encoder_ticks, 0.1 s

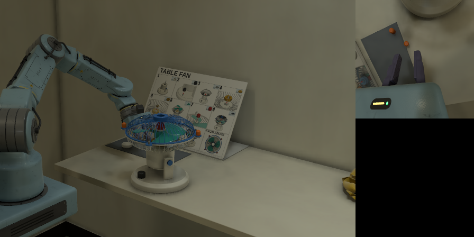R joints -40 68 -47 81 -6 67 -95, 626 46 83, -10 -57 -81, -99 17 1, 29. Torso joints 541. Camera -748 -1129 735, 77 56 -30, 60 -80 2
1592,2819,1511,2968,1979,2808,966,29,541

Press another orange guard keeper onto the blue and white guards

1625,2859,1520,2905,1980,2851,982,29,541
